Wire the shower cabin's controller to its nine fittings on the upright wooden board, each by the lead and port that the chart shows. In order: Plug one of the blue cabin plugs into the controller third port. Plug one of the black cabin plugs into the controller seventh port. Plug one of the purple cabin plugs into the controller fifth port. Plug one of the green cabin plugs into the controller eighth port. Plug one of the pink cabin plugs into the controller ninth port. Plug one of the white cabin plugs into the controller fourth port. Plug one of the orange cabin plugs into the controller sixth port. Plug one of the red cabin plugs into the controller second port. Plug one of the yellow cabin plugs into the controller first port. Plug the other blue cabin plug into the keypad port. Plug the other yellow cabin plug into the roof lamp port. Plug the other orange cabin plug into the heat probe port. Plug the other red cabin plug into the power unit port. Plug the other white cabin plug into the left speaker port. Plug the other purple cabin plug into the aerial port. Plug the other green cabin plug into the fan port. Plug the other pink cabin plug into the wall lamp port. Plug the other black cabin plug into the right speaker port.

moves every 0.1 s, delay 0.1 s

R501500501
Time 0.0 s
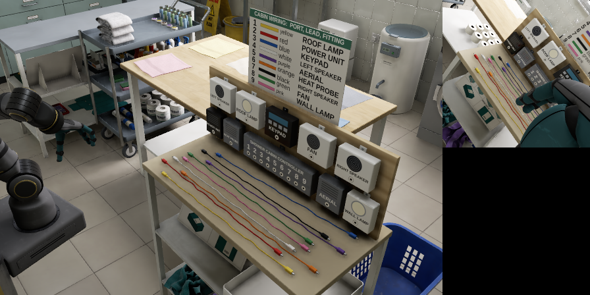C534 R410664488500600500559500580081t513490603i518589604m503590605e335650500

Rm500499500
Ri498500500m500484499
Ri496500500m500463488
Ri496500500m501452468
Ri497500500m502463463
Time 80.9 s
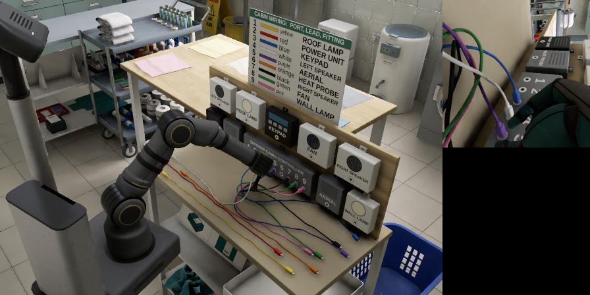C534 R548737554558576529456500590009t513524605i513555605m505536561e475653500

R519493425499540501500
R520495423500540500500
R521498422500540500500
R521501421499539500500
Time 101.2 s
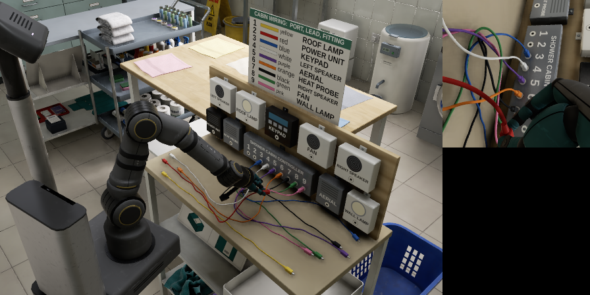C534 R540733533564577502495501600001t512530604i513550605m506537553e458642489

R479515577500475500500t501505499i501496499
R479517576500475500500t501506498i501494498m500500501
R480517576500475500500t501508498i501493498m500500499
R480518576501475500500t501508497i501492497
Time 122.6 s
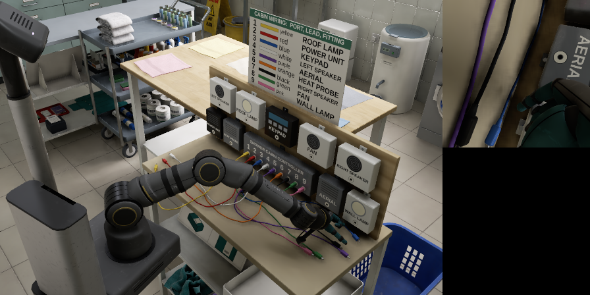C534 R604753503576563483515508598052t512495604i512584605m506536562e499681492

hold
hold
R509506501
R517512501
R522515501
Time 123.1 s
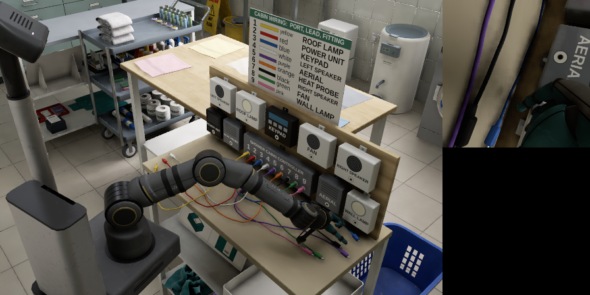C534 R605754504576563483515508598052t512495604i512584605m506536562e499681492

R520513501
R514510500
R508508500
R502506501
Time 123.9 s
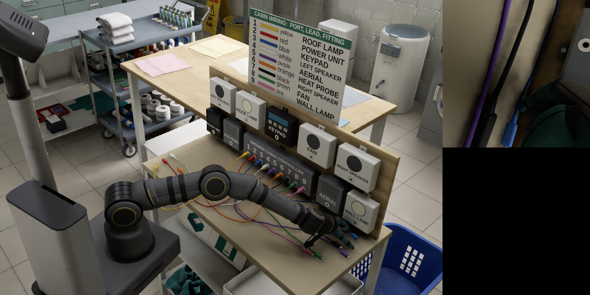C534 R611760505576563483515509598052t512495604i512583605m506536562e502693491

R469496507491500502500t500512500i500487500
R465496504491500502500t500511500i501487500
R466496499492501502500t500511500i501487500
R475494497497504502500t500511500i500487500
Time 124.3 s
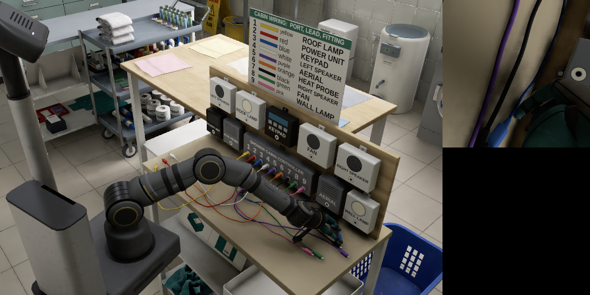C534 R600758506575561477515518597030t513509605i513567605m506536562e497679496

R486491498501509502500t500510500i500488500
R495486499505515502500t500509500i500496500
R500483500507521502500t500509500i500495500
R506484498509525502500t500502499i500496499
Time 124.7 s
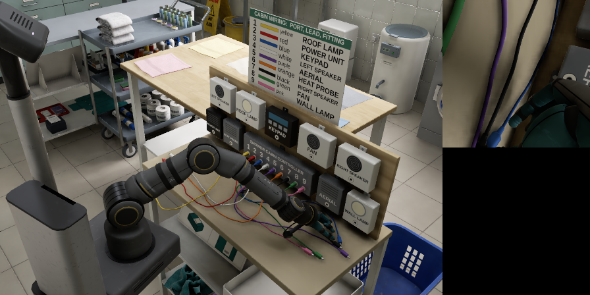C534 R596755505570564469528516595015t513520605i513558605m506536562e494673498

R512489497511529502500t501511497i502485496m500500498
R517495495512531502500t500503500i500498500m500500501
R520498495512531502500t501510498i501494498m500500499
R520499494511529502500t500497501i499506502m500500501
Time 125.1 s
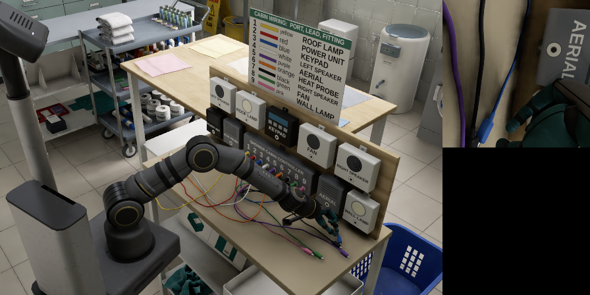C534 R600753504556571456557506582004t513526604i513550604m506536562e495674497

R519497494509525501500t500502500i500499500
R515498495507520501500t500508498i501492498m500500498
R510498497505514501500t499498501i499503501m500500501
R505499498503508501500
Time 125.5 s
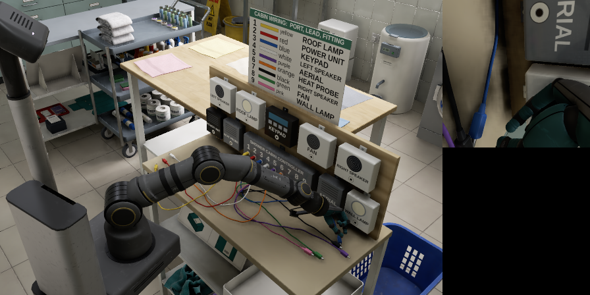C534 R605752502542576450575501566000t513531603i514546603m506536561e499679490

R502499499502504500500i499508502
hold
hold
hold
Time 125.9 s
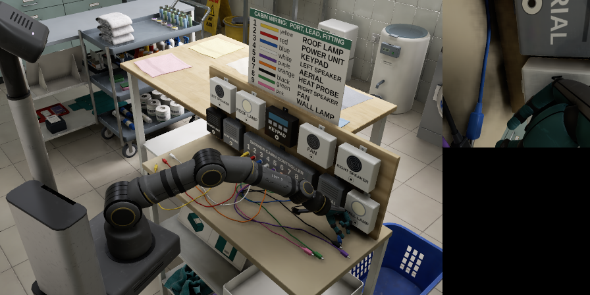C534 R605752502540577450578500563007t512525605i513554605m506536563e499680490

R500500500
R499502501499504499500
R496504504499511498500
R494506507499518496500
R493506508499523495500
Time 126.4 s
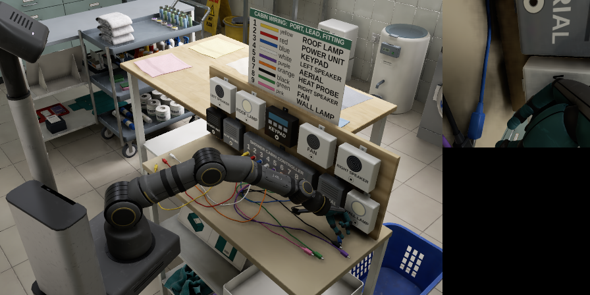C534 R605753502538576447581499558008t512525605i513554605m506536563e498681496

R494509507499523495500t501499500i500501500
R496513506499520495500
R497517504499515497500
R499516503
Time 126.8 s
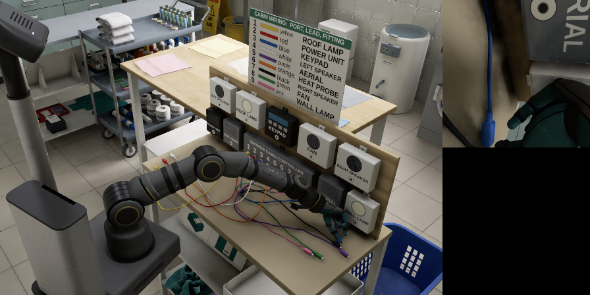C534 R603756504529574440592495539009t513524605i513554605m506536563e497686502

R500511502499504499500
hold
hold
hold
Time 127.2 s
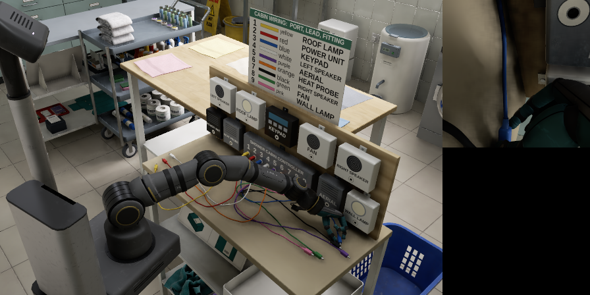C534 R602760504526573437595494532009t513524605i513555605m506536563e498691504

Rt500505500i500496500
hold
Rt501506500i500496500
Rt501505500i500495500
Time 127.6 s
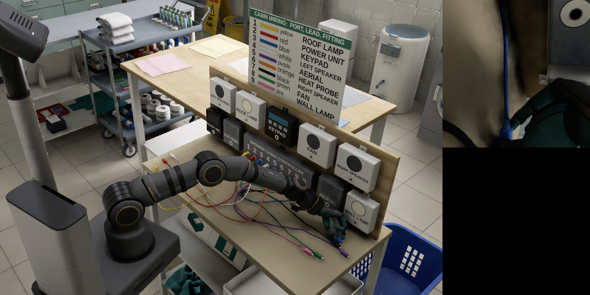C534 R602760504526573437595494532004t512527605i513552605m506536563e498691504

Rt501502499i500498499
Rt502506498i501494498m500500499
Rt502510497i502491497m500500497
Rt502506498i501495498
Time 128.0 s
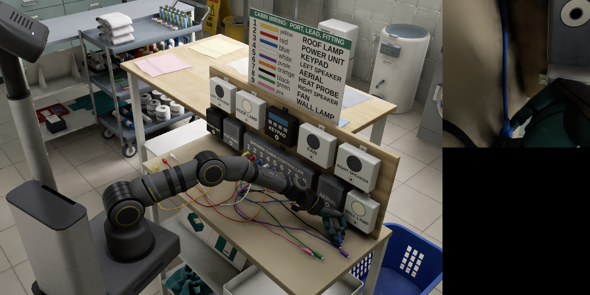C534 R602760504526573437595494532002t512528604i513550605m506536562e498691504

Rt501505499i500497499m500500497
Rm500500497
R500500500
Rm500500498
hold
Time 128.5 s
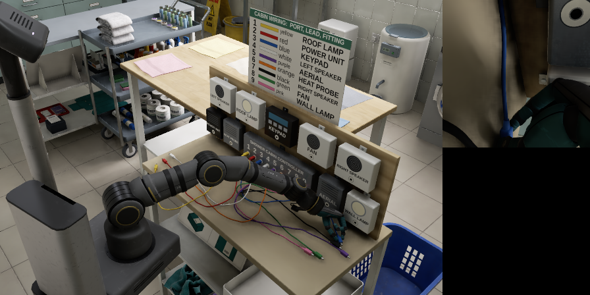C534 R602760504526573437595494532002t512529604i513550605m506536557e498691504

hold
hold
hold
R500500499
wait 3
R499489499500496500500
R496478500500491500500e493470496
R488465505499482500500
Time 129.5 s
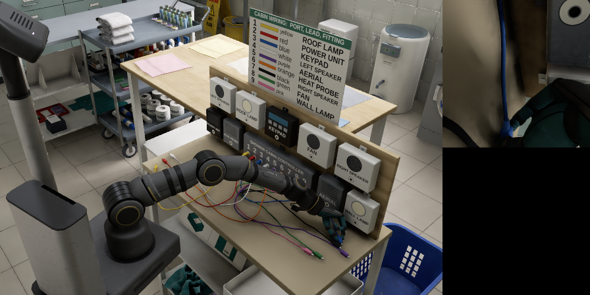C534 R602759504527573437594494533002t512529605i513550605m506536557e498691504

R479461510499475500500
R475466512499474501500m500501499
R475476509500479502500i501495499e476461504
R477484507500483503500t501506498i501494498m500500498e486466480
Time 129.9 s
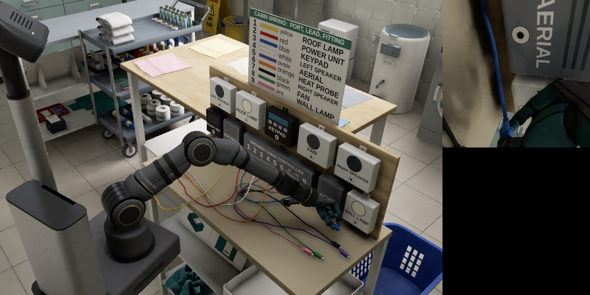C534 R596747508544572447581494559002t512529605i513550605m506537557e489672507

R480485507500484502500t501508498i501493498m500500498e493467461
R481482509500482501500t501509497i501492497m500500498e493469453
R475475515500475500500t501510496i501492497m500500498e489468441
R468468520499467500500t502511496i502490497m500501498e484470428
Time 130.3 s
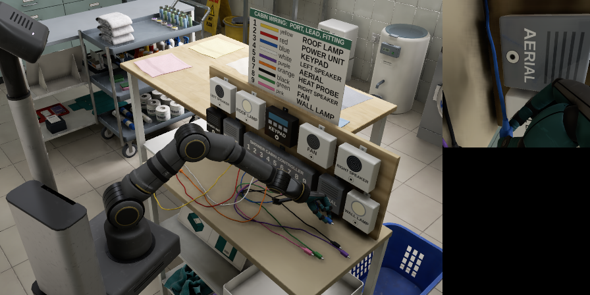C534 R590743510550573454571496571002t512529604i513550605m506537555e487664498

R461462526499461500500e480475420
R459458531499458499500t502510497
R458458537499457499500
R458459543499457499500e482495455
